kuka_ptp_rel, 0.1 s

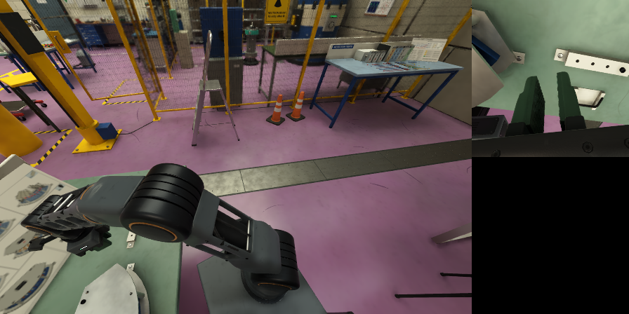R joints -56 34 84 0 62 -39, 347 433 134, 0 0 -100, 100 10 0, 18. Torso joints 494. Base. Camera 13 130 675, 63 -32 -71, -45 -89 0

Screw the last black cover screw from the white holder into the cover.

PTP_REL {A1 2.26, A2 1.42, A3 -1.28, A4 0.07, A5 -0.08, A6 5.30}
